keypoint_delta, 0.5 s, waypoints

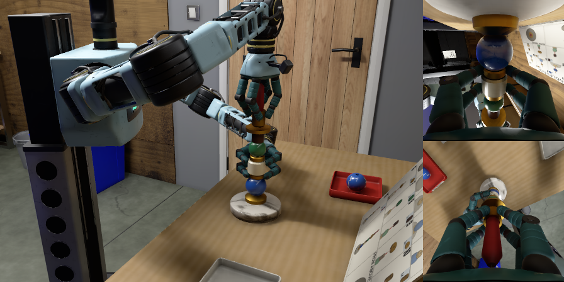R 106 237 833, 0 100 0, -82 0 -57, 10, tips 19 -13 131, 19 13 131, -19 14 131, -19 -14 131. L 106 380 837, -22 0 -98, 98 0 -22, 29, tips 19 25 130, 19 -21 130, -19 -26 130, -19 27 130. Base. Camera 495, 0 35 94, 100 1 0

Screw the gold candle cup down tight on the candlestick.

R500501500490500498511500503t499507497i500489496m500489495r500512495 L500501500486501503515501497t500491498i500516494m500523491r500479493
